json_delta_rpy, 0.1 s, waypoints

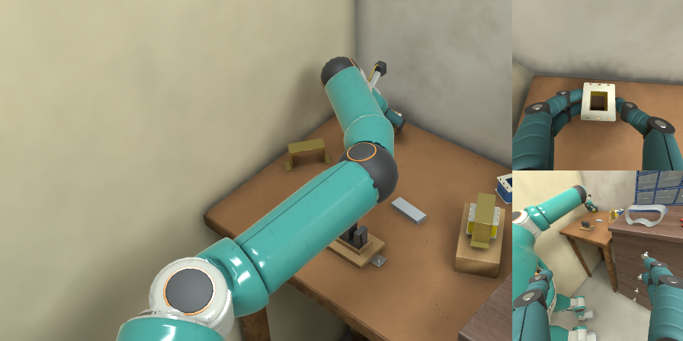R 365 -101 216, 5 89 -45, 97 -14 -18, 126, tips 0 -75 146, 12 74 147, -12 74 147. L 441 826 24, 43 41 -81, 70 -71 1, 41, tips 0 31 146, 12 -27 147, -12 -28 147. Base. Camera 239 -332 945, -5 75 -66, 99 -2 -10

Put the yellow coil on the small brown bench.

{"right": {"position": {"x": 0.2, "y": 0.1, "z": 0.0}}, "left": {"position": {"x": 0.5, "y": -0.1, "z": -0.5}, "rotation": {"roll": -0.5, "pitch": 0.0, "yaw": -0.4}, "grip": 0.30, "thumb": {"thumb_x": 0.0, "thumb_y": 0.2, "thumb_z": -0.1}, "index": {"index_x": 0.0, "index_y": -0.2, "index_z": -0.1}, "middle": {"middle_x": 0.0, "middle_y": 4.0, "middle_z": 0.0}}, "base": {"forward": 0.2, "left": 0.8, "turn_left": 0.0}}
